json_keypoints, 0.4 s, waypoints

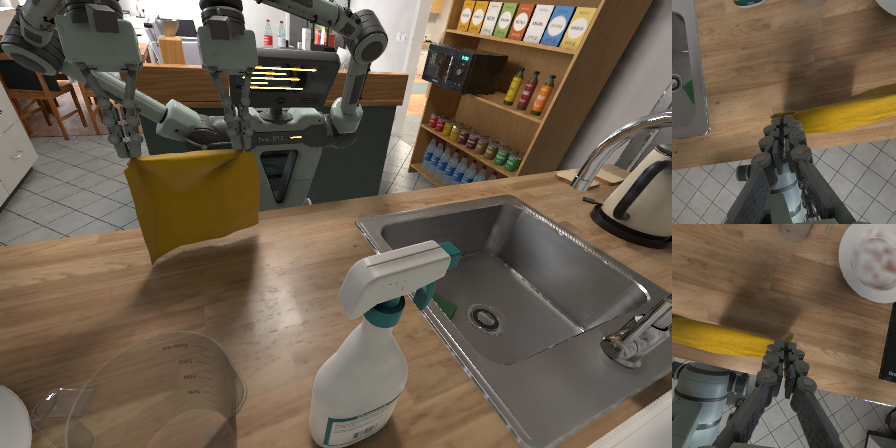R 473 -323 1123, 38 2 -92, 4 -100 0, 2. L 466 -158 1122, 39 1 -92, 4 -100 0, 2. Camera 991 -222 1327, -72 37 -58, 38 92 10
{"right": {"points": [427.2, -324.6, 1233.4, 472.8, -311.8, 1122.6, 473.7, -333.5, 1122.6]}, "left": {"points": [419.5, -159.4, 1232.7, 466.4, -168.7, 1122.2, 465.6, -146.9, 1122.1]}}

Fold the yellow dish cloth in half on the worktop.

{"right": {"points": [485.7, -322.9, 1187.3, 531.9, -310.5, 1076.9, 532.7, -330.5, 1076.8]}, "left": {"points": [479.1, -157.2, 1186.4, 526.5, -165.4, 1076.0, 525.7, -145.4, 1076.0]}}
